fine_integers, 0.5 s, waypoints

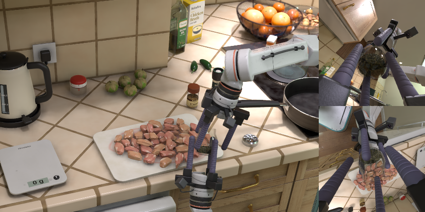R 466 -194 180, 20 21 -96, 19 95 25, 90. L 466 -192 179, 17 -50 85, -74 50 44, 66. Camera 137 965 1102, 32 -76 -56, -91 -41 5
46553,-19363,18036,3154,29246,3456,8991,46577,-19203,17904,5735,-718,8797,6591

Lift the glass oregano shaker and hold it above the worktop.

47250,-24676,23134,2378,29344,3112,8991,46562,-19188,17939,5728,-725,8795,5635
